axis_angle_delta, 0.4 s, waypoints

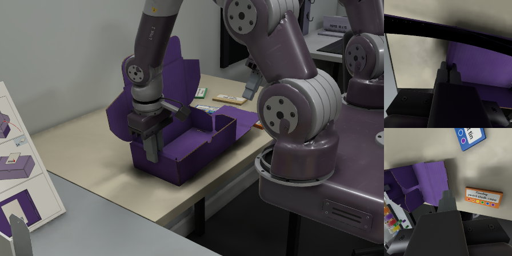R 428 -273 97, 14 50 -85, -1 -86 -51, 0. L 436 129 64, 5 -14 -99, -3 -99 13, 8. Base. Camera -216 809 543, 57 -72 -40, -79 -62 -1

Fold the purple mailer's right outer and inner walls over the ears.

right position: 0.0 1.0 -0.1; rotation: -0.13 -0.69 -0.72 1.0; gripper: 0.0
left position: 0.0 1.0 -0.1; rotation: -1.00 0.04 0.04 7.6; gripper: 0.7
base: 0.0 0.0 0.0
